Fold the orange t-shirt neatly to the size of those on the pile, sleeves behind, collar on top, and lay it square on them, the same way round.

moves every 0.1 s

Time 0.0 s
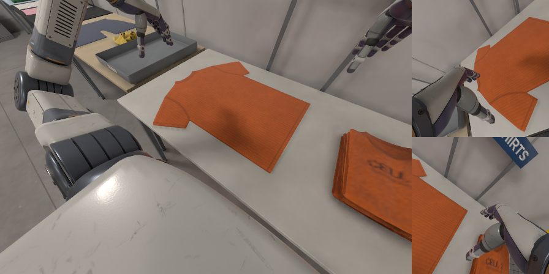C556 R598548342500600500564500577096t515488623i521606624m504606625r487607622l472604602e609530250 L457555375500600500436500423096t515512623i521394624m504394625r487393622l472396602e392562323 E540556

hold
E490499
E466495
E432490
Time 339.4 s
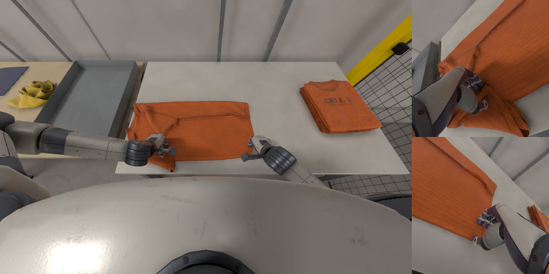C563 R553657309499600503500497600030t515524625i521569625m504570625r487570622l473572609e612612223 L448657310500600492500492400035t515478624i521428625m504428625r487428622l472426609e373569285 E500563

hold
hold
hold
Lt500495500i500505500m500505500r500506500l500505500
hold
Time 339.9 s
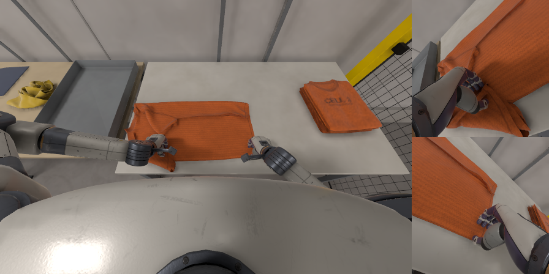C563 R553657308499600503500497600030t515524625i521569625m504570625r487570622l473572609e612612222 L448657309500600492500492400030t515476624i521431625m504431625r487431622l472429610e374569285 E500563

Lt500495500i500505500m500505500r500506500
Lt500496500i500505500m500505500r500506500l500505500
Lt500496500i500505500m500505500r500506500l500506500
Lt500496500i500505500m500505500r500506500l500506500
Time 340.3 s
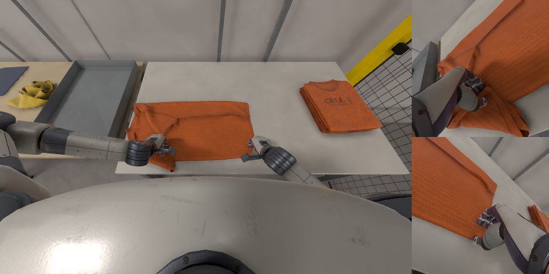C563 R553657308499600503500497600030t515524625i521569625m504570625r487570622l473572609e612612222 L448657309500600492500492400018t515470624i521437625m504437625r487439622l472436610e374569285 E500563

Lt500496500i500505500m500505500r500506499l500506500
Lt500496500i500505500m500505500r500506499l500506500
Lt500496500i500505500m500505500r500506500l500506500
Lt499496500i500505500m500506500r500505500l501506500
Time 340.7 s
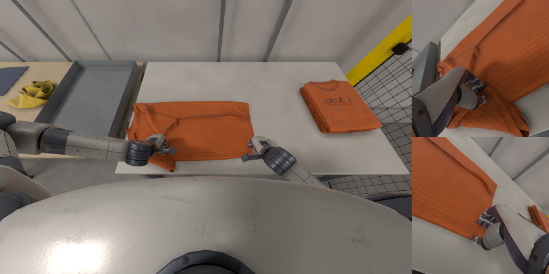C563 R553657308499600503500497600030t515524625i521569625m504570625r487570622l473572609e612612222 L448657309500600492500492400008t516466624i521443626m504443626r487446622l472443610e374569285 E500563

Lt499495500i500505500m500506500r500505500l501506500
Lt500495500i500506500m500506500r500506500l500506500
Lt500495500i500506500m500506500l500506499
Lt500495500i500506499m500506500
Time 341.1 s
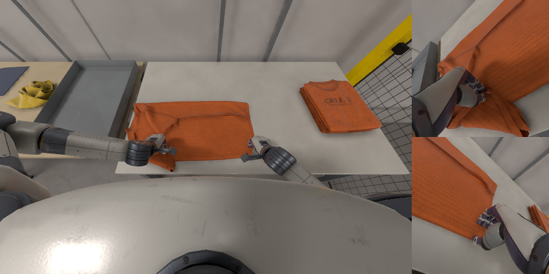C563 R553657308499600503500497600030t515524625i521569625m504570625r487570622l473572609e612612222 L448657309500600492500492400000t515463625i521448626m504450626r487452622l472450609e374569285 E500563

Lt500493499i500506498
Lt501490497i499506498m501504498
Lt503477491i498513495m501507496
Lt505465483i497520491m501510493
Lt506461480i498522490m501512493
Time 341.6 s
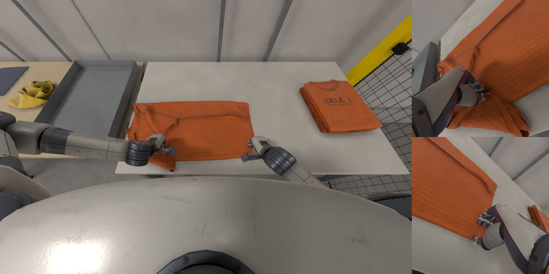C563 R553657308499600503500497600030t515524625i521569625m504570625r487570622l473572609e612612222 L448657309500600492500492400000t514462625i521450626m503451626r487453622l472451609e374569285 E500563

hold
hold
hold
R500501500
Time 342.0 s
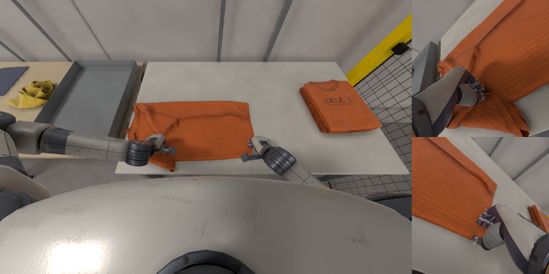C563 R553657308499600503500497600030t515524625i521569625m504570625r487570622l473572609e612612222 L448657309500600492500492400000t514460625i521450625m505451626r487453622l472451609e374569285 E500563

R500502500
R500504500
R500504500
R500504500
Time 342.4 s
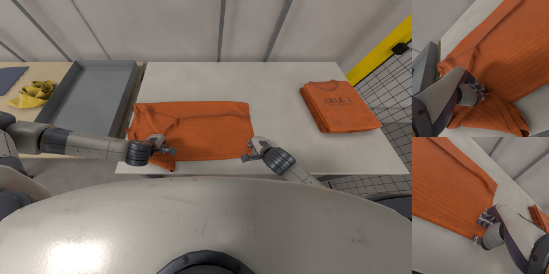C563 R553658309499600503500497600030t515524625i521569625m504570625r487570622l473572609e612612222 L448657310500600492500492400000t514460625i521450625m505451626r487453622l472451609e374569285 E500563

R500504500
hold
R500503500t501500500m500499500
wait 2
Rt501505500i500495500m500495500r500494500l500495500
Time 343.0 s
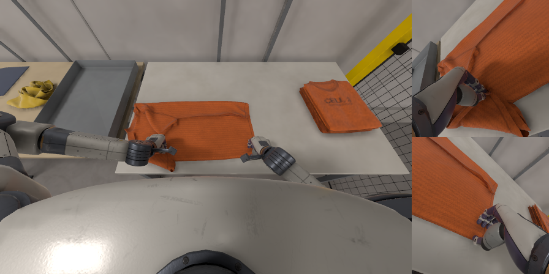C563 R553658309500600503500497600030t515524624i521569625m504569625r487570622l473572609e612612222 L448657310500600492500492400000t514460625i521450625m505451626r487453622l472451609e374569285 E500563

hold
Ri500495500m500495500r500494500l500495500
Rt500505500i500495500m500495500r500494500l500496500
Ri500495500m500495500r500494500l500496500
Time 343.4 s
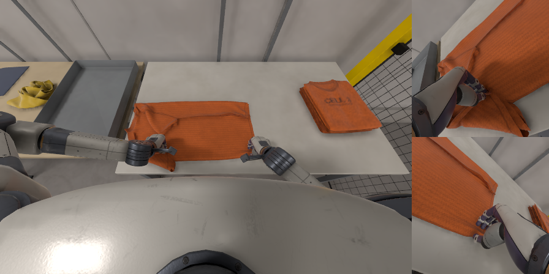C563 R553658309500600503500497600018t515530624i521563626m504562625r487561622l473565609e612612222 L448657310500600492500492400000t514460625i521450625m505451626r487453622l472451609e374569285 E500563

Rt500504500i500495500m500495500r500494500l500496500
Rt500505500i500494500m500495500r500494500l500496500
Rt500505500i500494500m500495500r500494500l500496500
Rt500505500i500494500m500495500r500494500l500496500
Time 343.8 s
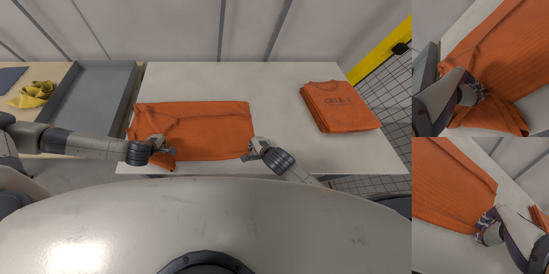C563 R553658309500600503500497600007t515534625i521556626m504556625r487554622l472560609e612612222 L448657310500600492500492400000t514460625i521450625m505451626r487453622l472451609e374569285 E500563

Rt500506500i500494500m500495500r500494499l500496500
Rt500506500i500493499m500495500r500494499l500496500
Rt500507499i500493498m500494499l500496500
Rt500507499i500494498m500494499l500496500
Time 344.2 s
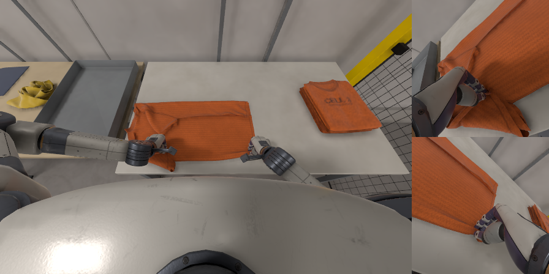C563 R553658309499600503500497600001t515536626i522552626m503552626r487547621l472555609e612612222 L448657310500600492500492400000t514460625i521450625m505451626r487453622l472451609e374569285 E500563

Rt500505499i499497499m500496499l500495500
Rt501518494i498491497m501496498l500494500
R501503499t503531487i498483493m501492496
Rt505540480i498478490m501489494
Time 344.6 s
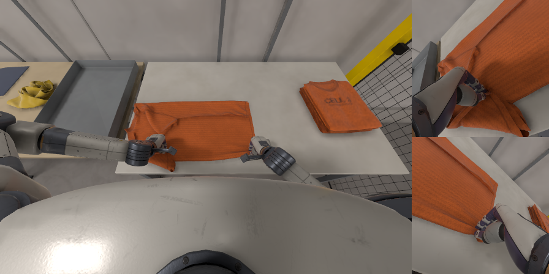C563 R553658309499600503500497600000t513537625i517552626m503552626r487547621l472549609e612612222 L448657310500600492500492400000t514460625i521450625m505451626r487453622l472451609e374569285 E500563

Ri500478490
hold
Ri499477489
Rm503488494
hold
R500504500
hold
R500503500
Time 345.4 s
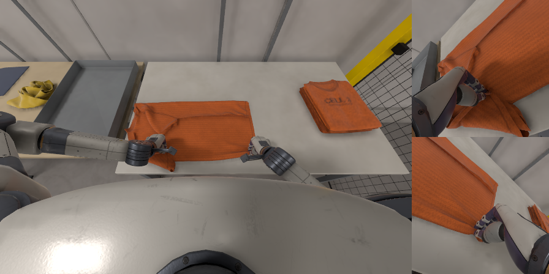C563 R553658309500600503500497600000t515538626i522552626m502552626r487547621l472548609e612612222 L448657310500600492500492400000t514460625i521450625m505451626r487453622l472451609e374569285 E500563

R500503500499500500500
hold
hold
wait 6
L499496501499501499500
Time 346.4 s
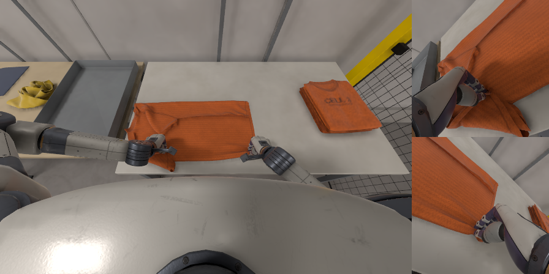C563 R553658309500600503500497600000t515538626i522552626m502552626r487547621l472548609e612612222 L448657310500600492500492400000t514460625i521450625m505451626r487453622l472451609e374569285 E500563

R500502500499500500500 L498491501
L498487501
R500502500498500500500 L498487501499500500500
R500501500 L498486502e497487500
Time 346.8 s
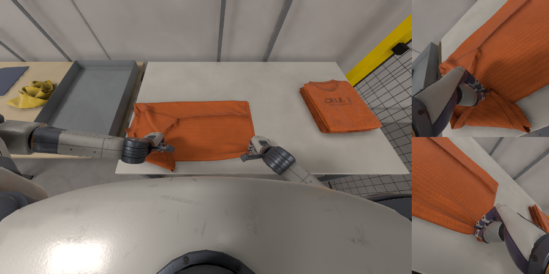C563 R553658309500600502500498600000t516538626i522552626m502552626r487547621l472548609e612612223 L448652310501600491499491400000t514460625i521450625m505451626r487453622l472451609e372566283 E500563

L497485502499500500500e495487497
R500500500499500500500 L497483502499500500500
R500499500498500500500 L497482501
R499498501 L496481501498500500500
